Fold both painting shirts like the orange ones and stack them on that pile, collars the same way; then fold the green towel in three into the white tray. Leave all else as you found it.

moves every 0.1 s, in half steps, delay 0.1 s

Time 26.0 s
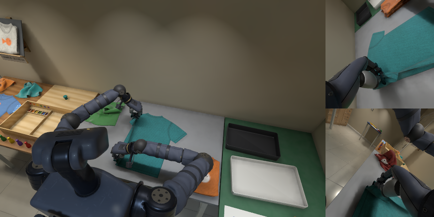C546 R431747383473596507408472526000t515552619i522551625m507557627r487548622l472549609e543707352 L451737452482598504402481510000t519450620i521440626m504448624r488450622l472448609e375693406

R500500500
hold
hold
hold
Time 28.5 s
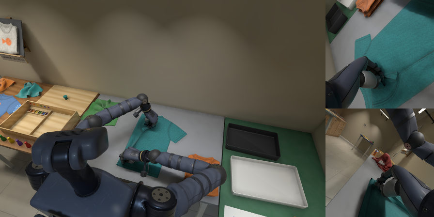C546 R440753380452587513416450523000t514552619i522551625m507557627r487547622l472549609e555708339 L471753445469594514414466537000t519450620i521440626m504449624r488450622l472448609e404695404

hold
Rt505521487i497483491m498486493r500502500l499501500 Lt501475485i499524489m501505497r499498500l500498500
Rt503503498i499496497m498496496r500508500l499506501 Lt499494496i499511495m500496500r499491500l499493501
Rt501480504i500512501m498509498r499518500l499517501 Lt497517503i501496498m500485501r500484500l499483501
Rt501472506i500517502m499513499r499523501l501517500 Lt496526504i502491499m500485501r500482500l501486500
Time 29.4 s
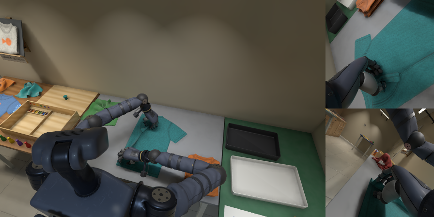C546 R440753380452587513416450523032t515522624i522567625m504571625r487571622l472570609e555708339 L471753445469594514414466537033t515478624i521430625m504430625r487430622l473431609e404695404

Li500501500m500501500
Rt500501500
hold
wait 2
R508500498 L510500497
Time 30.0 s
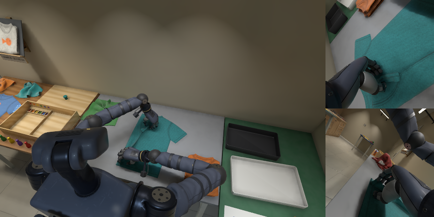C546 R440753380452587513416450523031t515524624i521570625m504570625r487571622l472573609e555708339 L471753445469594514414466537031t515477625i521430625m504430625r487430622l473427609e404695404

R516500496 L520498494
R521498493 L525498491
R525498491e519482488 L527498490
R525500491e518486483 L531498490
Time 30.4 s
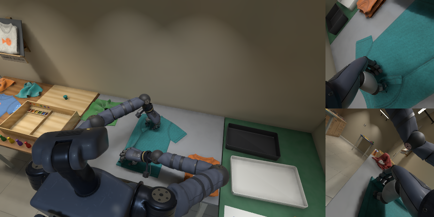C546 R444753379452587514416450523031t515524624i521570625m504570625r487571622l472573609e557706337 L476752444469594513414466537031t515477625i521430625m504430625r487430622l473427609e408695403

R528500492e518494475 L532498492
R529498491e518498470 L531498490
R530496489t500499500i500501500m500501500l500501500 L531498490i500499500m500499500r500499500e530484493
R528496490499502498500 L528496492498498496500e520480496
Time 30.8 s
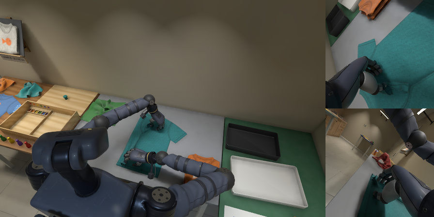C546 R450753377452587514416450523031t515524624i521570625m504570625r487571622l472573609e561704332 L483752442469594513414466537031t515477625i521430625m504430625r487430622l473427609e415694401

R526492493497504495500t500497500i500503500m500503500r501503500l500503500 L526490493497496490500t500503499i500497500m500497500r500497500l500497500e507484501
R523482492496504488500l500502500 L520480491494494485500e486488507
R521470493495506487500t500497500i500503500m500503500r500504500l500503500 L517468493491492480500t500504500i500497500m500497500r500497500l500496500e473492512
R518464495495508487500 L512460493491492478500m500498500
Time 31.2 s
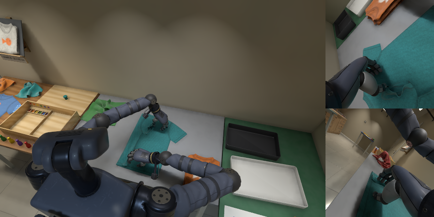C546 R456750376458590513414455527036t515521624i521573625m504573625r488573622l472575609e565699329 L488749440476597510410474535037t515479624i521427625m504427625r487427622l473425609e416690402

R516462496495508487500t500497500i500503500m500503500r500502500l500503500 L510458493492492481500t500503500i500497500m500497500r500497500l500498500
R513462495496506488500m500502500 L508460494493492483500i500498500m500498500
R512468496497504490500 L506466494495494487500t500501500
R505482497497502495500 L503482496
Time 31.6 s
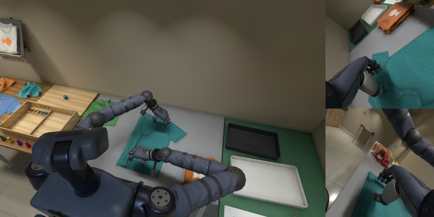C546 R460742375467593513412464532042t515518624i521576625m504576625r488576622l472578609e568692328 L491740439490599503405489531043t515482624i521424625m504424625r487424622l473422609e409690404

L500494500498498496500
R500500500 L500500500499500498500
hold
R502500499
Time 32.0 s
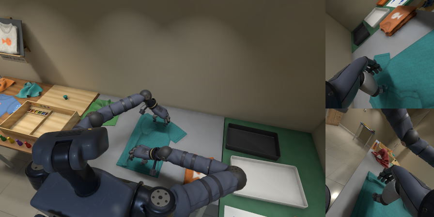C546 R460740375468594512412466533043t515518624i521576625m504576625r488576622l472578609e568691328 L491739438492600502405492530043t515482624i521424625m504424625r487423622l473422609e407690405

R515496494499502498500 L497496499
R529492491498504496500 L493494499499500498500
R539492488498504496500 L487492498
R542492489498504496500 L486494496499498498500
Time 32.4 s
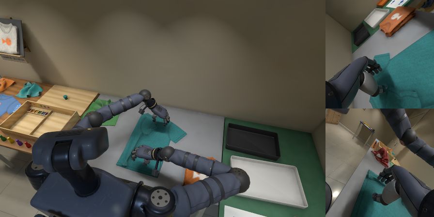C546 R465739373470595512412468535043t515518624i521576625m504576625r488576622l472578609e570689325 L490738438493600502405492530043t515482624i521424625m504424625r487423622l473422609e406690405

R544490488498504496500e518472457 L487494493498498496500
R548490488497504495500 L485492492498498496500
R551492489497506495500 L484492491500498496500
R551492489497506495500 L485492488
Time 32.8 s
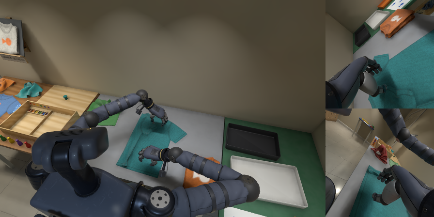C546 R475737371473596511412471539043t515518624i521576625m504576625r488576622l472578609e574684315 L487736437495600501404495528043t515482624i521424625m504424625r487423622l473422609e401691406

R552490491496506493500 L485494485498498496500
R552490491496506493500 L487494484498498496500
R550492492496506493500 L485494481498498496500
R547492495496506493500 L485494476498500496500
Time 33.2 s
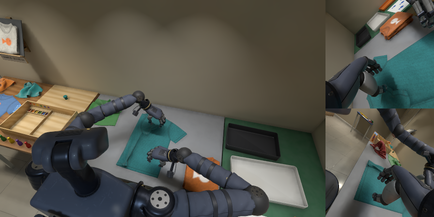C546 R487735369478597511413476544043t515518624i521576625m504576625r488576622l472578609e576680303 L484735433498600501404498527043t515482624i521424625m504424625r487423622l473422609e394692407

R545494499496508493500 L486498473498500496500
R539496502496508493500 L489500470t500499500r500501500e471502502
R532498506496508493500 L488500461499498498500i500501500m500501500
R531498511496508493500 L487500450i500499500m500501500r500502500l500501500
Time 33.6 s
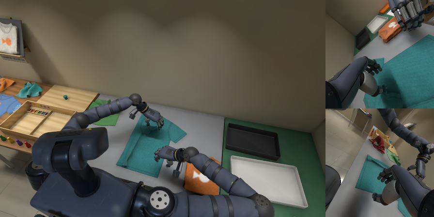C546 R497734369484598509415481549043t515518624i521576625m504576625r488576622l472578609e576678296 L482734427500600500404500527042t515482624i521424625m504424625r487424622l473422609e388693407

R530500523497510495500 L485502438t501495500i500502500
R530502536497510495500 L483502430t500499500m500501500
R532502548494508494500e502494533 L482502423t500496499m500501500
R536502560494510494500 L482504419t500501500i500501500m500502500r500501500l500501500
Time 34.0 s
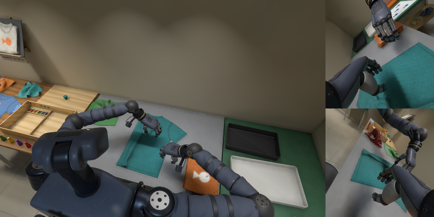C546 R504735375489599507418486555043t515518624i521576625m504576625r488576622l472578609e577678296 L479735413500600500403500526038t515479624i521426625m504426625r487425622l473423609e380695406

R537502571497510495500 L482504415m500501500e476498497
R537504575497510495500 L484502414i500499500r500501500l500502500e480498497
R538506580497510495500 L484502418t500496500i500502500m500501500
R536506581497510495500 L487506423t500499500r500501500
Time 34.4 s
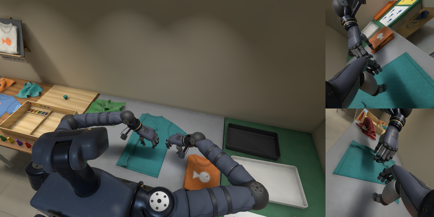C546 R512735391493600505422491562043t515518624i521576625m504576625r488576622l472578609e576677307 L475735394500600500403500526038t515479624i521426625m504427625r487426622l473425609e374696405

R534506577496510493500 L490504433t500495499
R530506574496510493500 L494506442t500501500m500501500r500501500l500501500
R527506567497510495500 L498506454t500501500
R521508557497510495500 L502506465
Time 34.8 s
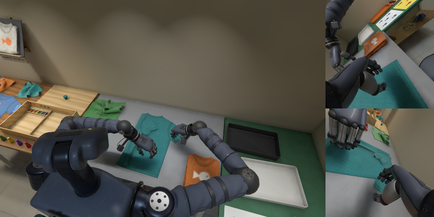C546 R519737408497600502427497568043t515518624i521576625m504576625r488576622l472578609e573678320 L473737380500600500403500526033t515477624i521428625m504428625r487427622l473426609e373698404

R515508546497508495500 L506506472
R510506536498506496500e488498529 L507510474500502500500
R509508529501506497500e492496523 L508514476
R507512526502504499500 L513514477e518510500
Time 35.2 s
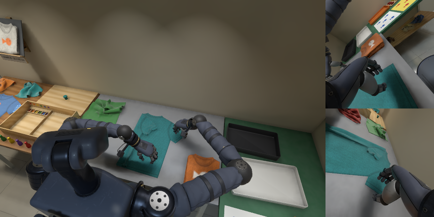C546 R522739417500600499430500572043t515518624i521576625m504576625r488576622l472578609e570678328 L475738374500600500404500527034t515478624i521429625m504428625r487428622l473426609e376700404

R508516523 L514514479
R508516523500502500500 L515516481
R505520518500504500500 L517520480500502500500
R503516519 L518518483
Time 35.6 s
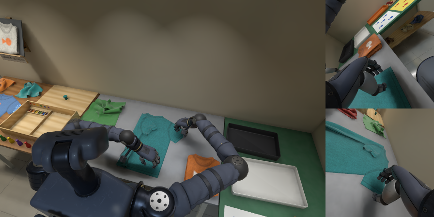C546 R524742422500600499432500573043t515518624i521576625m504576625r488576622l472578609e568679333 L478742369500600500404500527034t515478624i521429625m504428625r487428622l473426609e380702404

R502516517500502500500 L518518486
R502518512500502500500 L516518487
R501518511502502499500 L516516487
R500516509502502499500 L517516489
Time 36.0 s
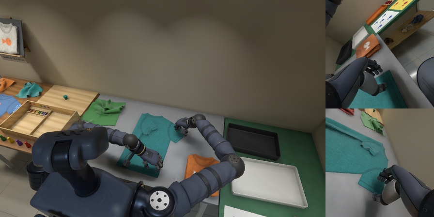C546 R524746426500600500433500574043t515518624i521576625m504576625r488576622l472578609e566681336 L482746366500600500404500528034t515478624i521429625m504428625r487428622l473426609e384705403

R499516507500502500500 L516516492
R498516505500502500500 L516516492
R497514504500502500500 L515514494
R497512504 L513512495
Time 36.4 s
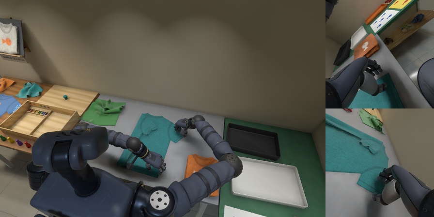C546 R524750427500600500434500575043t515518624i521576625m504576625r488576622l472578609e565683337 L485750364500600500404500528034t515478624i521429625m504428625r487428622l473426609e388708402

hold
R500502500
hold
L500500500
Ri500499500
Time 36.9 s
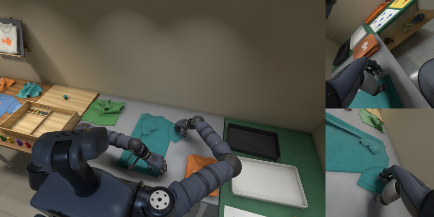C546 R524751428500600500435500576043t515518624i521576625m504576625r488576622l472578609e564684338 L487751364500600500404500528034t515478624i521429625m504428625r487428622l473426609e390709401

R500504500 L500504500
R500508500t500501500i499500500m500499500l500499500 L500508500
R500512500i500499500 L498512501
R500514500r500499500 L498514501
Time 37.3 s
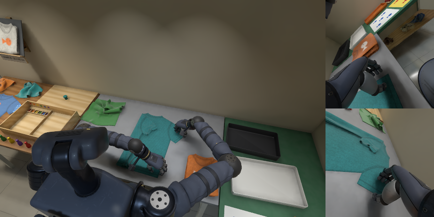C546 R524752428500600500435500576042t515518624i521575625m504575625r488576622l472578609e564684338 L487752364500600500404500528034t515478624i521429625m504428625r487428622l473426609e390709401

R500514500t500505500i500497500m500499500 L498514501500502500500
R500514500t500501500i499500500l500499500 L497514499
R500512500i499500500 L497514499
R498510501i500501500 L500510500
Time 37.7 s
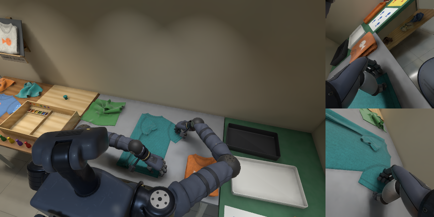C546 R524756428500600500435500576038t515521624i521574625m504574625r488575622l472577609e564686338 L486755364500600500404500529034t515478624i521429625m504428625r487428622l473426609e389711400

L500506500
R499502498 L500502500
hold
hold
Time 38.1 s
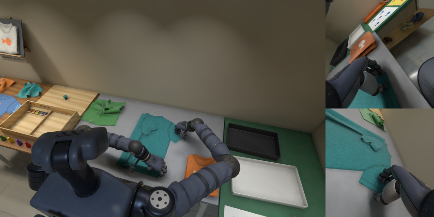C546 R524756428500600500435500576039t515520624i521574625m504574625r488575622l472577609e563687338 L486756364500600500404500529034t515478624i521429625m504428625r487428622l473426609e389711400

Rt500504500i500496500m500496500r500495500l500496500 Lt500497500i500503500m500504500r500505500l500504500
Rl500495500 Lt500496500i500504500m500505500l500505500
Rt500501500i501500500m500499500r500495500l500495500 Li500504500
Rt501509498i500496499m500498499r500495500l501495500 Lt500496500i500501500m500501500r500505500l500505500
Rt502518495i500491498m500495498 Lt501487497i500506499m500503499r500505500l500504500
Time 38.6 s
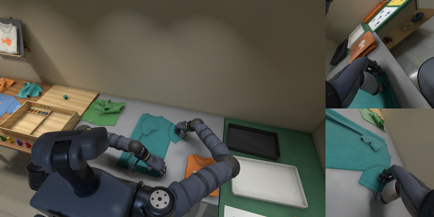C546 R524756428500600500435500576033t515523624i521571625m504571625r488570622l472572609e563687338 L486756364500600500404500529028t515475624i521432625m504433625r487432622l473430609e389711400

Rt502523493i499487497m500493498 Lt500498500i500501500m500501500r500503500
Rt502521493i500488497m500493499r500498500l500498500 Lt501488497i500507499m500504499r500503500l500503500
Rt502523489i500485495m500491498r500497500l500497500 Lt502476491i499514496m500508498r500503500l500503500
Rt502519491i500486496m500492498r500496500l500496500 Lt504465482i499521492m500512495r500503500l500503500
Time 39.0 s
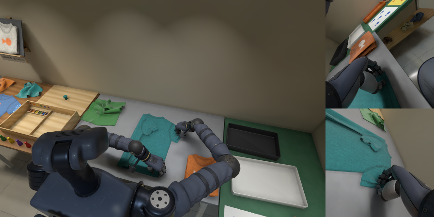C546 R524757428500600500435500576003t517545618i520560623m504564623r488566622l473568609e563687338 L486756364500600500404500529017t516468623i521436625m504435625r487437622l473435609e389711400

Rt502519490i499484495m500492498r500496500l500495500 Lt504472485i499517493m500511496r500504500l500504500
Rt502519490i499483494m500493499r500496500l500496500 Lt504477487l500504500
Rt503521489i499481493m501493499r500496500l500496500 Lt504477488i499518493m501506499r500503500l500504500
Rt503522488i499479492m501493498r500496500l500496500 Lt504477487i499520492m501507498r500503500l500503500
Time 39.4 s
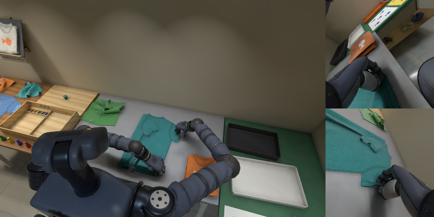C546 R524756428500600500435500576000t517548618i521561624m504558622r488561622l473563609e563687338 L486756364500600500404500529000t516454619i520441624m504444622r487441622l473439609e389711400

Rt503522487m501493497r500496500l500496500 Lt504476486m501508498r500504500l500503500
Rt502523486i497477491m500492497r500496500l500496500 Lt505475485i501522491m500509497r500504500l500503500
R500502500
Rt503524485 Lt504475485i503523490m501509496r500502500l500502500
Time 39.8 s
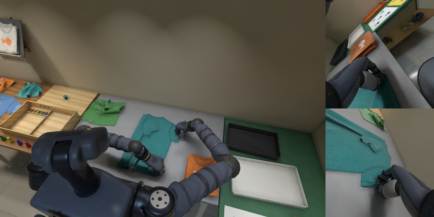C546 R524756428500600500435500576000t517549619i521561625m505555623r488556622l472558609e563687338 L486756364500600500404500529000t516453619i516441625m504445623r487446622l473443609e389711400

Ri504476490m501493497r500499500l500499500 Lt503475485i501524490r500502500l500502500
Rt504525485r500499500l500499500 Lm501507497l500502500
Rm501492497 Lt500475485i496525489m500506498r500502500l500502500
Rr500499500 Lt500474484l500502500
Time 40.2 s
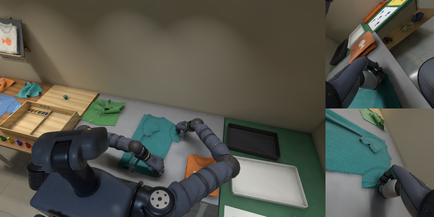C546 R524756428500600500435500576000t517549619i516561625m504555623r488554622l472556609e563687338 L486756364500600500404500529000t521451619i525441626m505450622r487448622l473446609e389711400

Ri504475490l500499500 Lr500502500
Rr500499500 Lt501474484i496527488m500506497
Ll500501500
R497496499499498498500t501525485i499474489m500493497r500499500l500499500 L498498501499500498500
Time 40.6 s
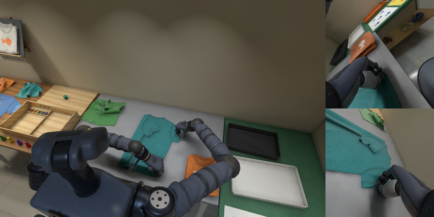C546 R524756428500600500435500576000t519550619i521561626m504552623r488553622l472555609e563687338 L486756364500600500404500529000t520450619i523440626m504451622r487450622l473448609e389711400

R492486502498496496500r500499500 L496492502498500496500t501474483i497528487r500501500l500501500
R487476505498492496500 L492486502497498495500m501506497l500501500
R485472506498490496500t502525484i500473488r500499500l500499500 L490484503499498494500
R483468507498490496500i501472488r500499500 L490484503499500494500i498529487m501505498
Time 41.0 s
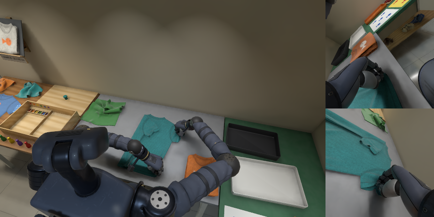C546 R523754428502600499432502573000t518551619i518561626m504551622r488552622l472554609e563685339 L486755364503600499404503528000t519450619i521440627m504453622r487451622l472449609e387711400

R480468506497490495500t502526484 L488482504498500492500t502474483
R476468506497488495500m501494498r500499500l500499500 L486482503498500492500
R471466509497488495500r500499500 L482482505498500492500t502473483m501505497r500501500l500501500
R467464511497488495500i498471487l501499500e482476530 L482480505497500490500t502476485i497529487
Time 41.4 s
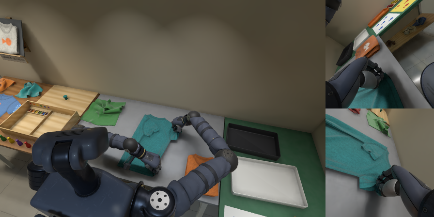C546 R518747429506600498426506567000t519552619i522562627m504550623r488551622l472553609e561682343 L483751365508600498404509528000t519447618i522440627m504453622r487451622l472449609e381711400

R464466512495486496500t502525484m500493496r500499500l501499500e478474532 L480482506497500490500i497530486m500505497
R461470512496486493500 L477486508497500490500l500501500
R457472513496486493500i498470487l500499500 L475486509497500490500t504479486r500501500
R455474513496484493500 L475486509497500490500
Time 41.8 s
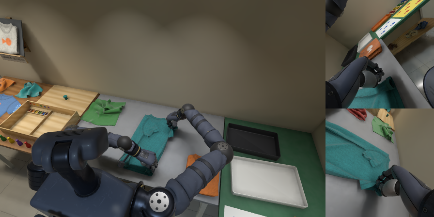C546 R511739432510599496420511560000t519553619i521562627m503549623r488550622l473552609e557677349 L479747366516599496405517527000t516444617i522442627m504456620r487452622l472450609e373710399

R451480515496484493500r500499500 L473488510497500490500t505479486
R449486515496484493500m501497499 L473492510496500488500
R449494515494484494500t502522485i497469486l500499500 L472496508496500488500r500496499l500496500
R449500515496484493500 L471500509496498488500
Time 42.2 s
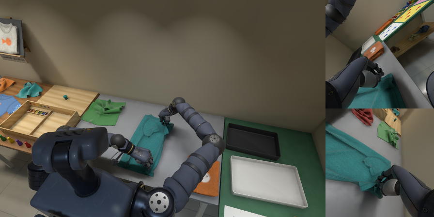C546 R500735435516599495415517549000t518556618i522562627m504544620r488549622l472551609e549675357 L474744368524597494407525527000t515444618i522442627m504456620r487453622l472451609e363709397

R451504515496484493500 L472502508496500488500i497527487m501502499r500497500
R453510514497484495500e452498537 L475506509495500491500t503487491i498523491m500500501
R455516513497486495500 L475508509495500491500t501494496i498518494m500498502
R457520513497486495500r500499500 L477510508497500490500t500502499i500514496m499496503e462490484
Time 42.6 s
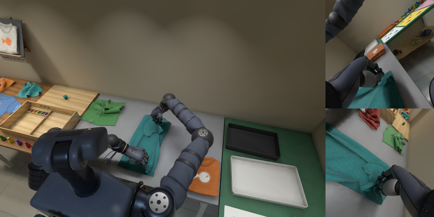C546 R490736438522597494410523537000t518556618i522562627m505544620r488549622l472550609e538675365 L468745370532594491409533526000t516444618i521441627m505456620r487449622l472447609e353709393

R461522512496486493500 L479512507497500490500t499509502i503510498m499494504e465488485
R464526510496486493500 L480516506497500490500t498513503i500506499m499493504
R469530510497486495500 L482516505497500490500i500504499
R472528508499488494500 L485516506498500492500
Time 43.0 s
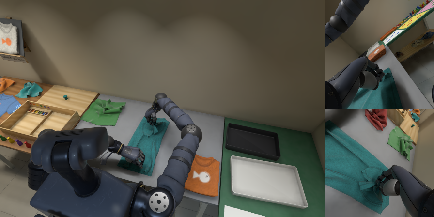C546 R481741440527596494408528527000t518556618i522562627m505544620r488548622l472550609e527677371 L463747371539591489412541525000t516451619i522444627m504455623r487449622l472447609e345707390

R476528506499490494500 L487516505498500492500m500498501
R480528506498490496500 L488514504498500492500t499500500i499502500
R484526504498490496500 L490514503497498495500t499507502i500500501
R486524503498490496500 L493512504497498495500i500501500
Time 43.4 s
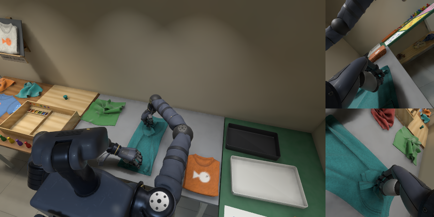C546 R476747442532595495407532519000t518556618i522563628m505544620r488548622l472550609e518681374 L460750372545588487415547524000t514458621i522447626m504450625r487449622l472447609e341708386

R488522504498492496500 L494512501499500494500t499506502i500501500
R494514501 L496508502t500502501
R497504499500498500500 L498504501i499501500
Lt501499501
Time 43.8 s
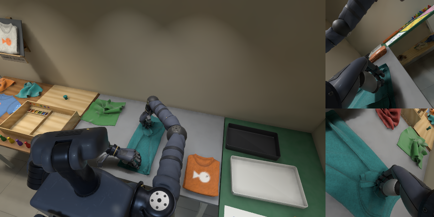C546 R473752443534594495407534513000t518557618i522563628m505544620r488548622l472550609e513683375 L459753373548587487417550523000t513465623i522448626m504450625r487449622l472447609e339709384

Lt501497499i499504498m500501499
Lt503482493i499512495m501505498
Lt505468484i498519490m501509495
R500500500 Lt505469483i498518490m501509495
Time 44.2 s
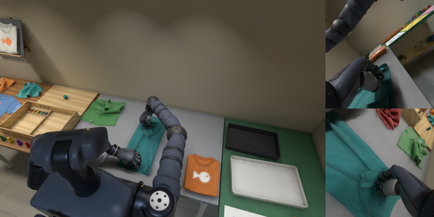C546 R473752443534594495407534513000t518557618i522563628m505544620r488548622l472550609e513684375 L459753373548587487416550523000t514461622i521452625m504452624r487449622l472447609e339710384

L500496500t505476486i498515492m500506496r500499500
L502490499t503488495i500506497m500501499r500497500l500498500
L502484499t501506501i502492501m500491501r500492500l500494500
L504480498t501513503i502486502m500490501r500492500l500493500
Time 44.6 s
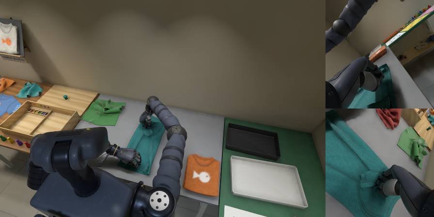C546 R473752443534594495407534513000t518557618i522563628m505544620r488548622l472550609e513684375 L459752373548587487416550523000t513455620i520451625m503452624r487448622l472447609e339709384

L505478497t500515503i501487502m499490501r500492500l500493500
L507478496t500512503i500491501m500491502r500494500l500493500e504488512
L510478497t500508501i499494500m500491501r500493500l500492500e507488514
L512480498t500506501i499495499m501493500r500494500l500492500e511492512
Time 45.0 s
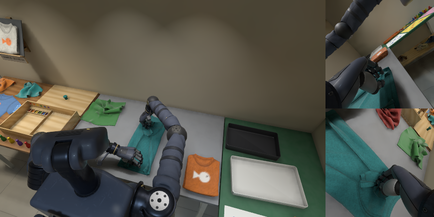C546 R473752443534594495407534513000t518557618i522563628m505544620r488548622l472550609e513684375 L460747372548587487416550523016t514469623i523437627m503440625r487438622l473438609e339707386

L515484494501502506500t501506500i499495499m500494499r500494500l500493500e519490519
L520486491504502520500t501505501i500495500m500495500r500495500l500494500e539482536
L525488491507500530500t501506500i500494500m500494500r500494500l500494500e557480544
L530488493511498533500r500495500e568488543
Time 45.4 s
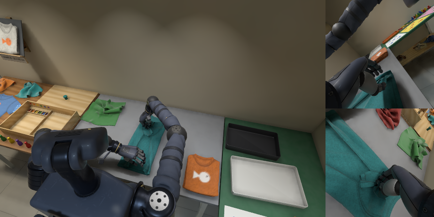C546 R473752443534594496407534513000t518557618i522563628m505544620r488548622l472550609e513684375 L463744371542590488413544525030t515476624i521431626m503431625r487431622l473428609e344704391

L532490492510498531500t500505500i500495499m501495500r500494500l500495500
L529492491508500528500
L528494492508500523500t500504501i500496500m500496500r500496500l500496500
L526496493507500521500
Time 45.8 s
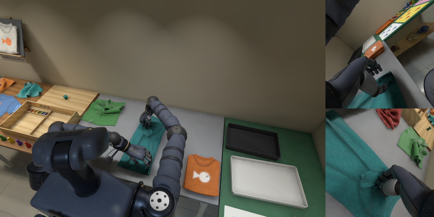C546 R473752443534594495407534513000t518557618i522563628m505544620r488548622l472550609e513684375 L469742370520598494406521526042t515482624i521424625m504425625r487424622l473422609e360702400

L518498495504500516500
L507500496
hold
hold
